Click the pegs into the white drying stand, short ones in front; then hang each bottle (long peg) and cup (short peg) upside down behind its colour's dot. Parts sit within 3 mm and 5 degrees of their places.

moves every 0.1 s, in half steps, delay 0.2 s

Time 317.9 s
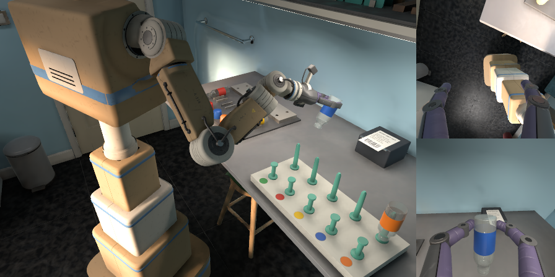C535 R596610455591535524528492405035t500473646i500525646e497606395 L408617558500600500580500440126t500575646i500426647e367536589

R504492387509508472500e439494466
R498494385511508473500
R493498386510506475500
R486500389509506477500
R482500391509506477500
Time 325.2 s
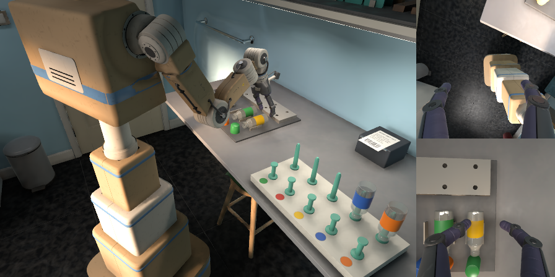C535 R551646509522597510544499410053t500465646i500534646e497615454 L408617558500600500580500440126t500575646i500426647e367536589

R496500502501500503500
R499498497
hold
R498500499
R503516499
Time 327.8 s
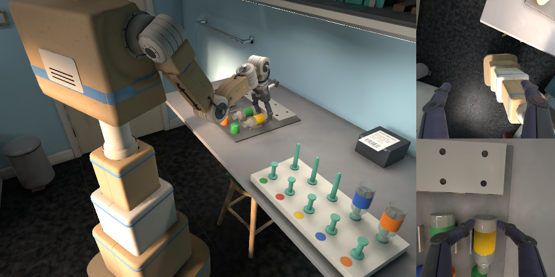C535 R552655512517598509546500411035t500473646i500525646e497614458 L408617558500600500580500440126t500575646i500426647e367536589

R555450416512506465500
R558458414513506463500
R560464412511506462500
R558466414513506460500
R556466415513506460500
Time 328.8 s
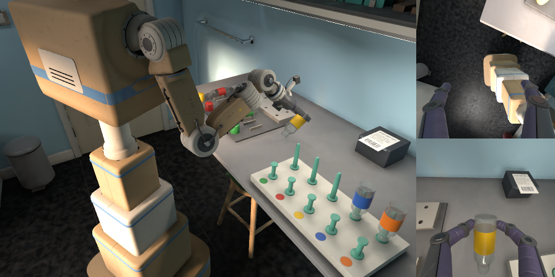C535 R580632472571567521535493407035t500473646i500525646e487621424 L408617558500600500580500440126t500575646i500426647e367536589

R544450404513506460500
R535450403513506460500
R523454402514508461500
R508460399514508461500
R494464395514508461500e450492464
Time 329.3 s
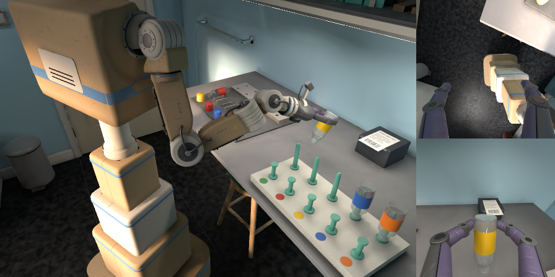C535 R591621451589540523528492404035t500473646i500525646e479620414 L408617558500600500580500440126t500575646i500426647e367536589

R478472393513508463500e442492468
R465476394513508463500
R459482400514508466500
R459484407511508469500
R467488427510506475500
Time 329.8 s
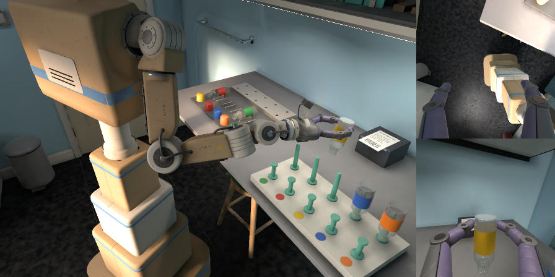C535 R590612422598503519519496402035t500473646i500525646e465618405 L408617558500600500580500440126t500575646i500426647e367536589

R476490450506504480500
R488494475
hold
hold
R497496501
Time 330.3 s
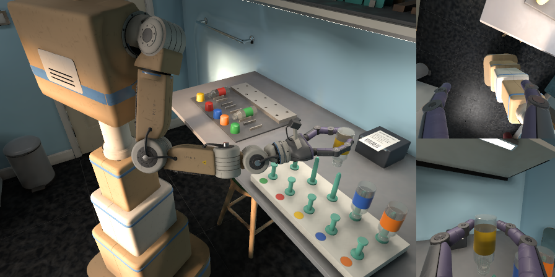C535 R583609405598483514514499401035t500473646i500525646e458617404 L408617558500600500580500440126t500575646i500426647e367536589

R498496496
R501498481
R504502466
R503518471
R501536484
R499554497
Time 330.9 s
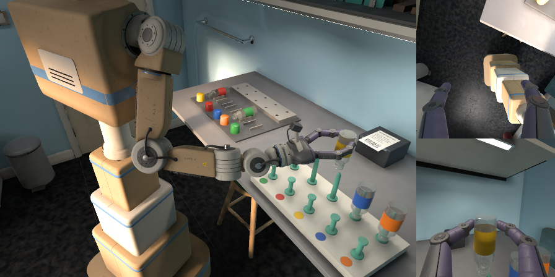C535 R583609402598483514514499401035t500473646i500525646e459616402 L408617558500600500580500440126t500575646i500426647e367536589

R497566501
R496576499
R498580499
R498564499
R498544499
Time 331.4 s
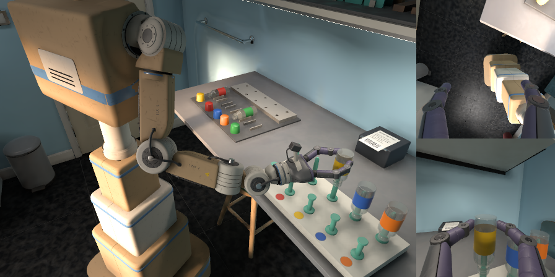C535 R583624400597483514514499401035t500473646i500525646e462617404 L408617558500600500580500440126t500575646i500426647e367536589

R497524498
R498510499t500509497i500487496
R497500501t500503499i500495499
R497498501t500499500i500501500
Rt500497500i500503500
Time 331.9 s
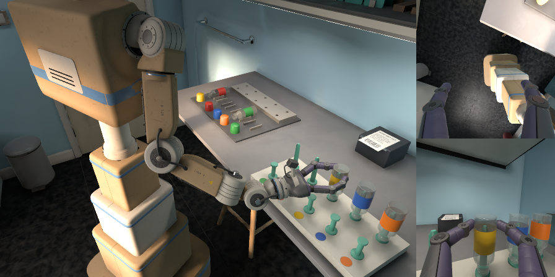C535 R584635400597482514514499401036t500473646i500526646e466618405 L408617558500600500580500440126t500575646i500426647e367536589

Rt500495500i500505500
Rt500492500i500508500
Rt500495500i500506500
hold
Ri500501500
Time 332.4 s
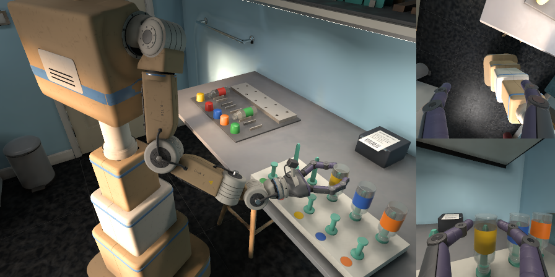C535 R584636400598483514514499401044t500469646i500530647e466618405 L408617558500600500580500440126t500575646i500426647e367536589

hold
hold
R496496499
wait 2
R498496499
R489490498
R473480496
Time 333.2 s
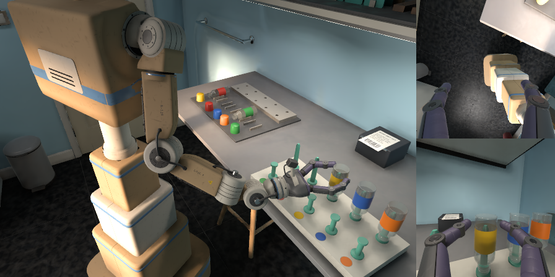C535 R583635400598483514514499401053t500465646i500534647e465618405 L408617558500600500580500440126t500575646i500426647e367536589

R454468503499498502500
R439458519497494508500
R441458547495486514500
R458466576493480522500
R476478595492476526500
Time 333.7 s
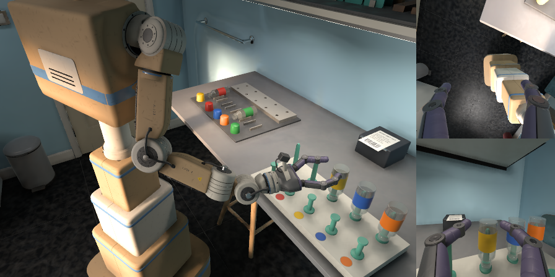C535 R576630402598486516516499401053t500465646i500534647e455617405 L408617558500600500580500440126t500575646i500426647e367536589

R486484602490474529500
R491490605490474529500
R495496608490478529500
R500502611489482531500
R501506612489484531500e558512496
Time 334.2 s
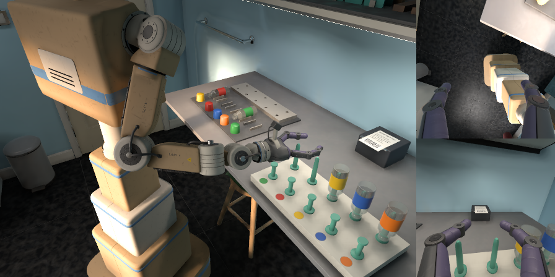C535 R570625426593510535535498406053t500465646i500534647e448613401 L408617558500600500580500440126t500575646i500426647e367536589

R503510609487488530500e570516504
R507514611487490530500e581520519
R508516609487492530500e591522537
R508518609487492530500
R506520608487494530500
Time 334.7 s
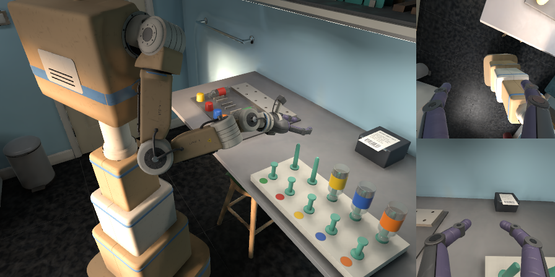C535 R570628452583535543546499411053t500465646i500534647e463617402 L408617558500600500580500440126t500575646i500426647e367536589

R502520610487494530500
R495520610484496530500
R485518611484498530500
R474516610484498530500
R462514605483498529500
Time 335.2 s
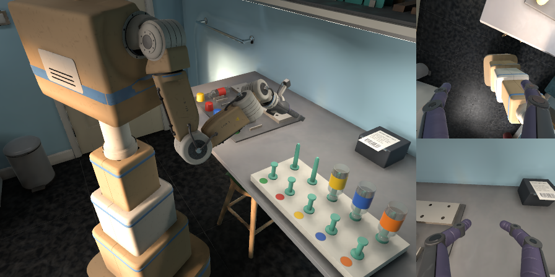C535 R572635483567562541551503414053t500465646i500534647e486620419 L408617558500600500580500440126t500575646i500426647e367536589

R452512603483500529500
R443510599483500529500
R434508593483502529500
R426506588484502528500
R422504583482504526500
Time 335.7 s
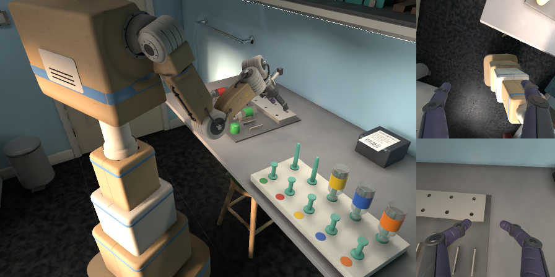C535 R563640511548582531550503414053t500465646i500534647e496617446 L408617558500600500580500440126t500575646i500426647e367536589

R419504580482504526500
R424504576483504525500
R426504573486502524500
R436502563488502521500
R451500544490502515500
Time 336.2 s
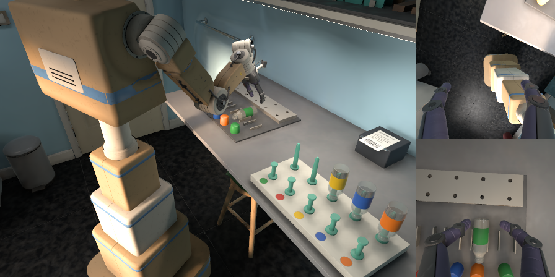C535 R545642531529594517547501412053t500465646i500534647e497609468 L408617558500600500580500440126t500575646i500426647e367536589

R470498526493502510500
R487498508499500504500
hold
R499498497
hold
